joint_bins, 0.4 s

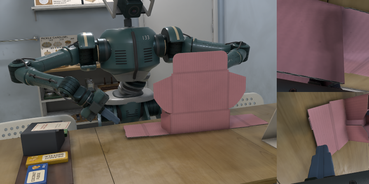R joints 73 62 -85 105 120 -51 30, 450 -155 57, 7 74 -67, 5 67 74, 0. L joints 71 63 -84 117 53 -64 56, 494 252 20, 50 -6 -86, 10 100 -2, 3. Torso joints 262. Base. Camera 1561 -309 398, -95 21 -21, 23 97 -6

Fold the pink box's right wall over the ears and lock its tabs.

126 124 127 127 126 132 130 1 123 141 135 123 155 157 116 0 128 128 128 128
